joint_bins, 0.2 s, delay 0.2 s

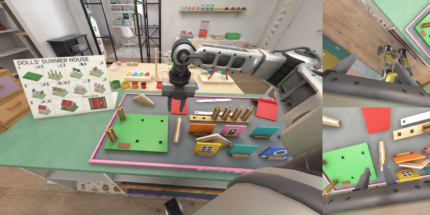R joints 92 58 -84 118 -86 95 -92, 386 -225 148, 0 1 -100, -47 -88 -1, 36. L joints 21 114 17 126 -48 104 -139, 243 323 318, 0 0 -100, 0 -100 0, 110. Torso joints 364. Base. Head -25 42. Camera 116 -35 444, 67 -32 -67, -42 -91 0

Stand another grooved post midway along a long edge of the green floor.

125 154 131 125 127 129 99 84 128 128 128 128 128 128 128 255 128 128 128 128 128 128
